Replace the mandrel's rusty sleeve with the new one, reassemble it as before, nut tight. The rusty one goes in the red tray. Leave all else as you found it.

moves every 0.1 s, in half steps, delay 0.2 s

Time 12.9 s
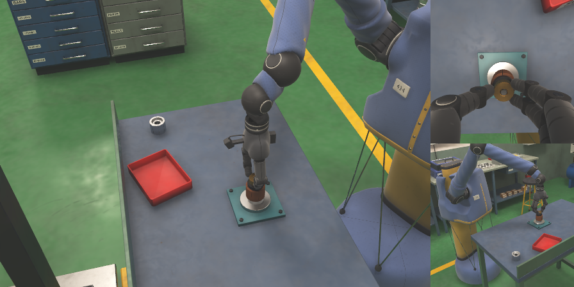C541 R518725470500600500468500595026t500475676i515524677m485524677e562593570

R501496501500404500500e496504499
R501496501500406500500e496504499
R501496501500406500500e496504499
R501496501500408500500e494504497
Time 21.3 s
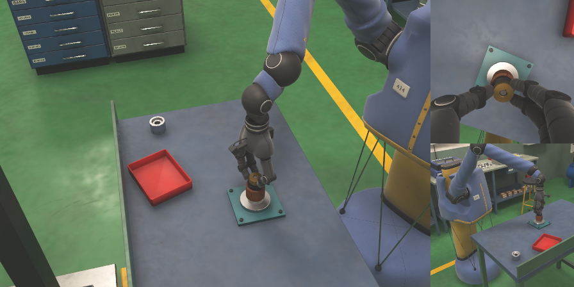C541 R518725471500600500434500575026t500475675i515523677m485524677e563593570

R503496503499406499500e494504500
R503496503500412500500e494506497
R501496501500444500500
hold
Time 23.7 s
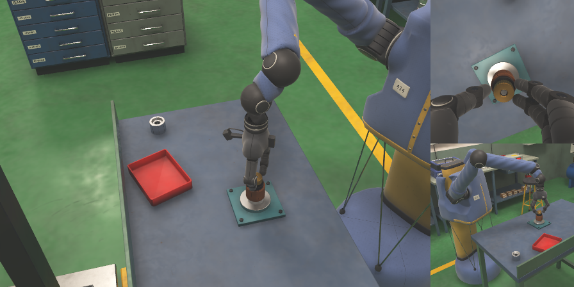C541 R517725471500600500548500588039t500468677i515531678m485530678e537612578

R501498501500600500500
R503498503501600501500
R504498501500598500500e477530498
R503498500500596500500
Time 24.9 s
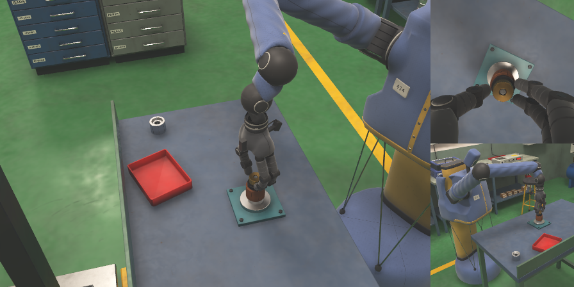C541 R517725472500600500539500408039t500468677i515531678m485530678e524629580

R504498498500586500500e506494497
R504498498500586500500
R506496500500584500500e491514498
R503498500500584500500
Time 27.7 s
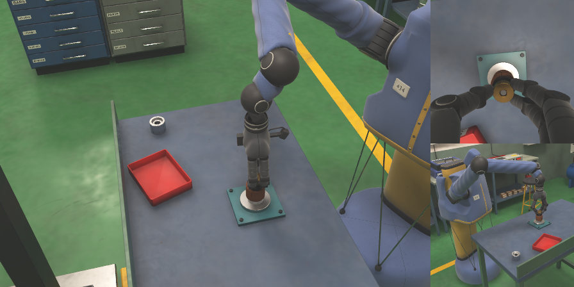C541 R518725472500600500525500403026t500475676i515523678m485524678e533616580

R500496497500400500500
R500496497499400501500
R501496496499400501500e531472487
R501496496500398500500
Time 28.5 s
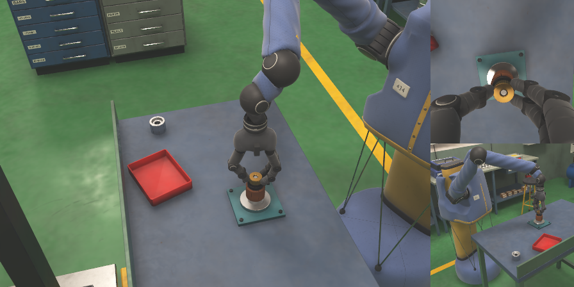C541 R517725471500600501598499522026t500475676i515523678m485524678e548603575

R504496498500396500500
R506496497500394500500
R504496498499392499500e542476481
R506496500499396499500
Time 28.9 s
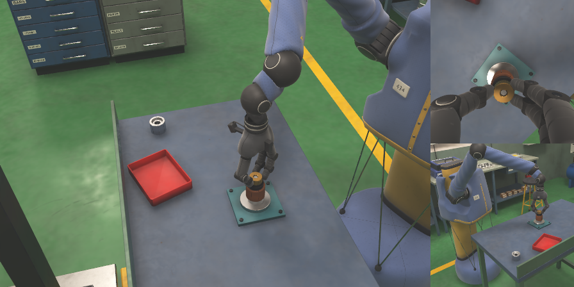C541 R517725471500600501552499585026t500475676i515523678m485524678e557597572

R506496500500402500500e515492489
R504496501500404500500e497502497
R504496501499404499500e493504502
R504496501499406499500e494504500
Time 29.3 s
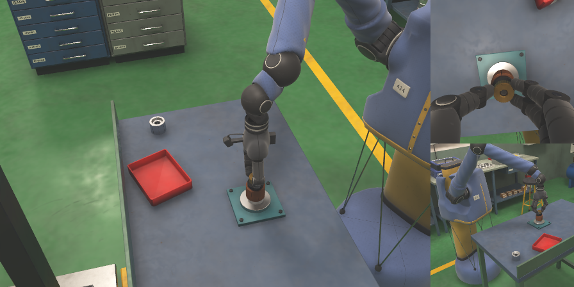C541 R518725470500600500477500597026t500475676i515523678m485524678e562593569

R503496503500406500500e494504500
R503496503500404500500e496504499
R503496503500404500500e494504500
R503496503500406500500e493504499
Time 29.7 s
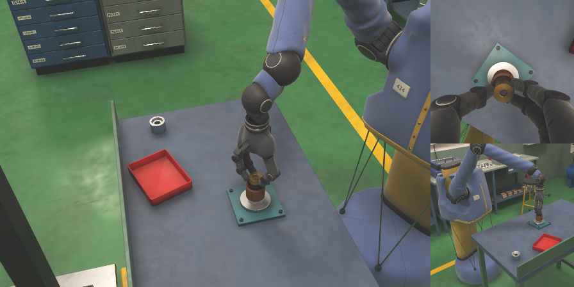C541 R518725471500600500418500557026t500475676i515523678m485524678e563593570

R501496501500420500500e494506497
R501496501500458500500
R501496501500488500500
hold
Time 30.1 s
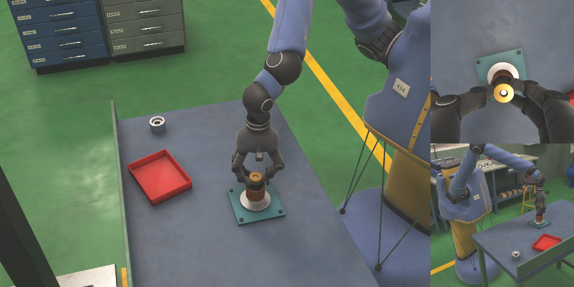C541 R518725471500600500400500498026t500475676i515523678m485524678e563593570

hold
Rt500518494i500485495m500485495e486510498
R500496500500504500500t500503499i500497499m500497499
Rt500499500i500501500m500501500e477514501
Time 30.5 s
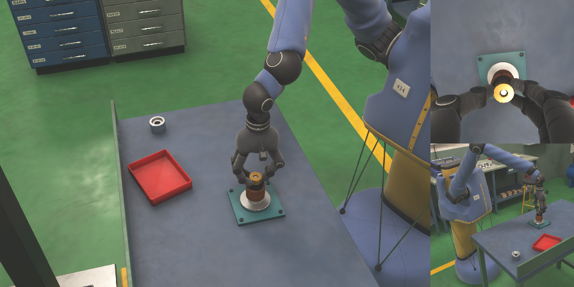C541 R518725471500600500400500495026t500475676i515523678m485524678e562593571

R503496500500512500500t500498499i500503500m500503500
R503498500500548500500t500498500i500504500m500504500e468524506
R501498499501584501500t500497500i500504500m500504500
R501498499501594501500t500498500e468524503
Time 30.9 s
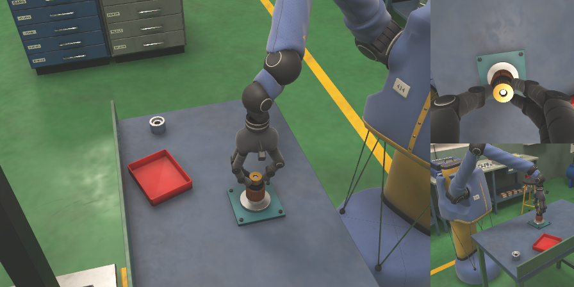C541 R518724471500600499400500505032t500472676i515526678m485527678e557596573

R503498497500588500500m500501500
R506496497500586500500i500502500
R501498499500592500500
R500498497501600501500t500499500m500501500e466532501
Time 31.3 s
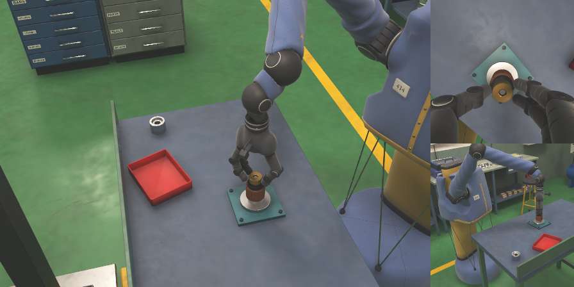C541 R518724471500600500426500567037t500470676i515529678m485530678e550601575

R501498499501602501500
R503496497500600500500
R503498500500600500500e465534503
R501500501501600501500
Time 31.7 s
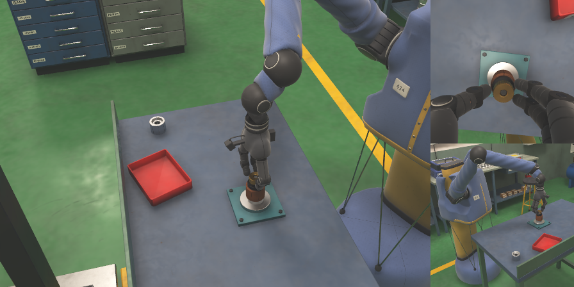C541 R518724470500600500492500600039t500469676i515530678m485530678e542607577

R501498499501600501500t500499501
R501496499500600500500e470534503
R501498501500600500500
R503498503500600500500
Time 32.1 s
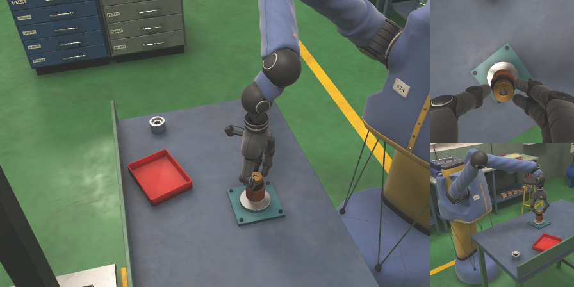C541 R517724471500600500563500577040t500468677i515530678m485531678e536614578

R501498501501600501500e474530498
R503498500501598501500
R506498500500598500500e480528498
R504498501500596500500
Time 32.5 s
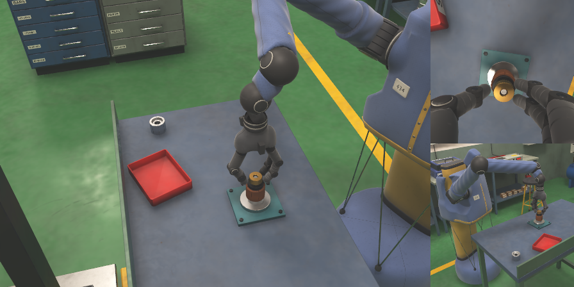C541 R517724471500600500599500512040t500468677i515530678m485531678e530620579

R503498503500596500500
R503498500500596500500e481528496
R503498500500596500500
R506498500501596501500
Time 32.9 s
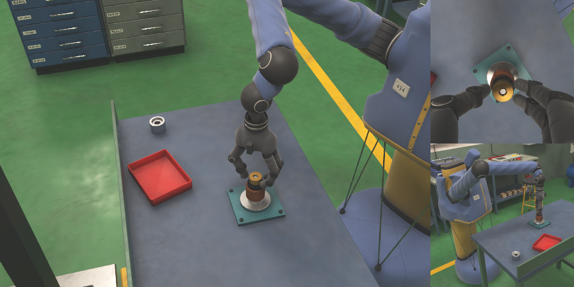C541 R517725472500600500581500442040t500468677i515530678m485531678e526626580

R506496500501594501500e488518495
R506498500500590500500e496506496
R506498500500586500500e507492498
R503498500500588500500e507492498
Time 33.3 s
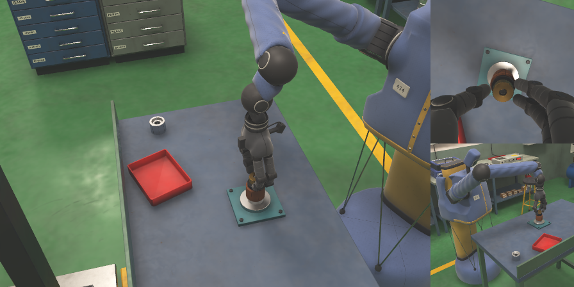C541 R517724472500600500522500403040t500468677i515530678m485531678e524629580

R504496498500592500500
R504496498500594500500e486522498
R503500500500590500500e494512497
R504498498500586500500e506494497
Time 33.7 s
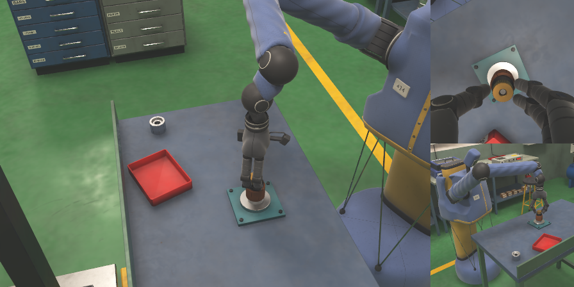C541 R518724471500600500455500411040t500468677i515530678m485531678e524629580

R506496500500564500500
R506494500499528501500
hold
R501498499
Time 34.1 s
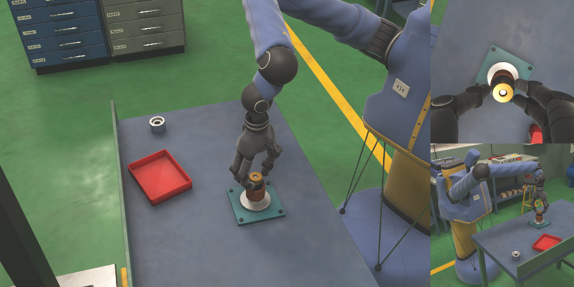C541 R518724471500600500415500447040t500468677i515530678m485531678e524629580

Rt500502500i500499500m500499500
Rt500506500i500495500m500495500e504494493
R503498500e508488494
R503498500500498500500t500506500i500495500m500495500e513482495
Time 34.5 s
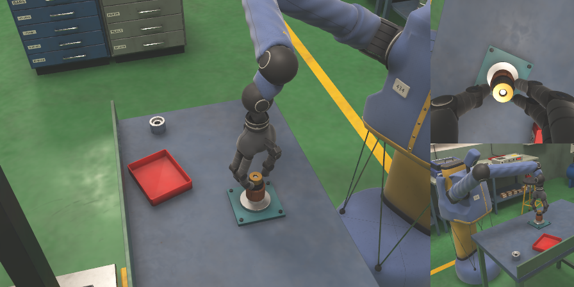C541 R518725471500600499415500447039t500469677i515530678m485530678e524628580

R503498500t500500499i500495500m500495500e513484495
Ri500495500m500499500e504496496
R503498500500498500500t500508498i500495499m500496499e493512496
R503498500500494500500t500521493i500488495m500487495e490516496
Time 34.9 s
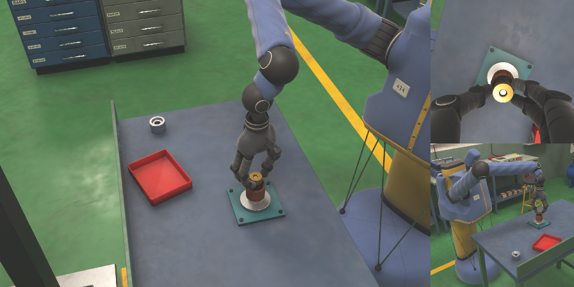C541 R518725471500600500416500446031t500472677i515525679m485526678e527624580

R503498500500490500500t500530488i500480492m500480492
R503498500500466500500t500525490i500483493m500483494
R501496501500432500500t500527489i500481493m500481494
R500496500500410500500t500530487i500477491m500478492e515478495
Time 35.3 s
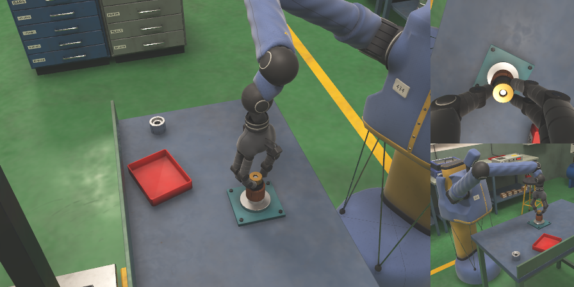C541 R518725471501600500420500440026t500475676i515523678m485524677e526626580

R500496500500404500500
R500496500499404501500e520476494
R500496500500402500500t500530486
R499496499500400500500e521476492
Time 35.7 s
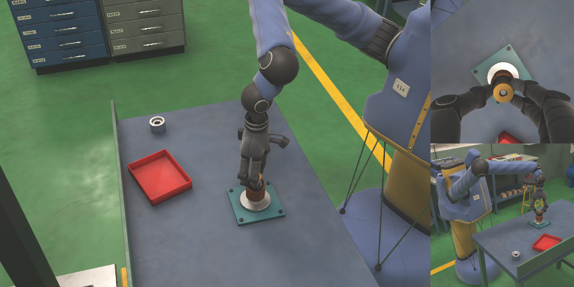C541 R518725472501600500474500403026t500475676i515523678m485524677e530620580

R500496497500400500500
R500496497499400501500e525472491
R500496497499400501500
R500496497500400500500e528474490
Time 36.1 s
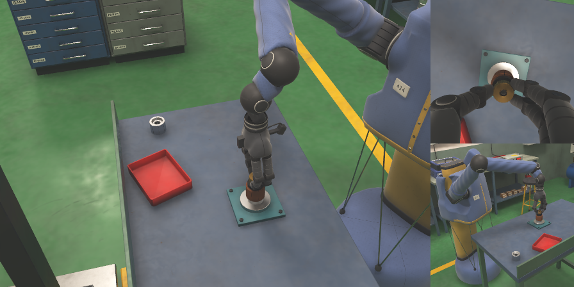C541 R517725472501600500548500412026t500475676i515523678m485524677e535614579

R500496497500400500500
R501496496500400500500e532472486
R501496496500398500500
R503496497499396501500
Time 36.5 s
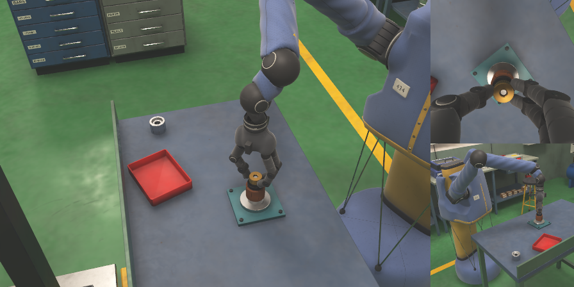C541 R517725471501600500595499470026t500475676i515524678m485524677e542607577

R503496497499396501500e536470487
R503496497500396500500
R503496497500396500500
R504496498500396500500e540474483
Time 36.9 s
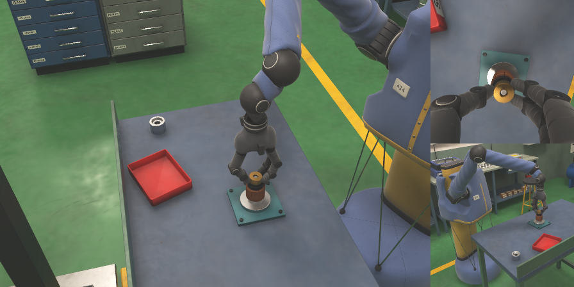C541 R517725471500600500589500546026t500475676i515524678m485524677e550601574

R504496498499394501500
R504496498497392500500
R503496500499398499500
R503496500500404500500e518492487
